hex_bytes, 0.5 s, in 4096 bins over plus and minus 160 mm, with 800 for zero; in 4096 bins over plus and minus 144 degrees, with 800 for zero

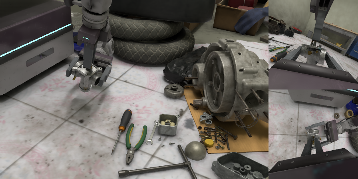R -124 424 825, -17 95 26, 23 -22 95, 16. L -138 481 829, -15 -5 -99, -97 -21 15, 94. Camera 598, 2 53 85, 100 -3 0

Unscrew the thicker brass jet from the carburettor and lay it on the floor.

7FB7FD8047FF800809FFF8008008008008008003C8
